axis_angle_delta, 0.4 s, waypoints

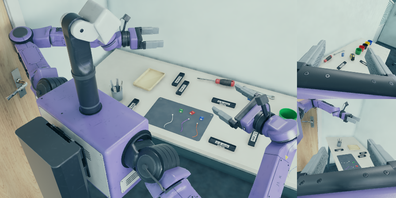R 368 -280 430, 20 98 -7, 91 -16 38, 94. L 544 162 414, 78 -62 -7, -62 -78 -3, 94. Base. Camera -358 -638 1104, 55 53 -65, 67 -74 -3

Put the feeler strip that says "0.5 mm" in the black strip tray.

right position: 0.0 0.1 0.0; rotation: -0.91 0.42 -0.02 0.1
left position: 0.0 0.1 0.0; rotation: -0.83 -0.51 -0.22 0.1
base: -4.5 0.3 -9.2
